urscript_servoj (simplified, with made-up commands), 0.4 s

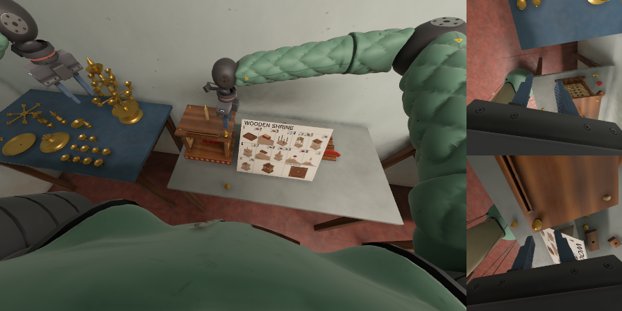R joints 92 19 -102 114 -92 79 13, 588 114 1092, -3 -1 -100, 99 -14 -3, 36. L joints 116 99 -107 124 91 -99 -86, 498 607 1232, 0 0 -100, 93 -38 1, 40. Torso joints 847. Base. Head 9 59. Camera 128 19 1590, 51 8 -86, 16 -99 0
right: servoj([1.6026, 0.3253, -1.7853, 1.9854, -1.5976, 1.3734, 0.2231])
right: rq_move(171)
left: servoj([2.0219, 1.7312, -1.8646, 2.1716, 1.5929, -1.7262, -1.5057])
left: rq_move(163)
set_torso([0.847])
set_base([0.000, 0.000, 0.0000])
set_head([0.1573, 1.0228])

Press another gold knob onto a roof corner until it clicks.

right: servoj([1.5947, 0.3935, -1.7842, 1.8252, -1.4693, 1.3935, 0.5307])
right: rq_move(152)
left: servoj([2.0219, 1.7311, -1.8647, 2.1702, 1.5931, -1.7261, -1.5072])
set_base([0.000, 0.000, 0.0005])
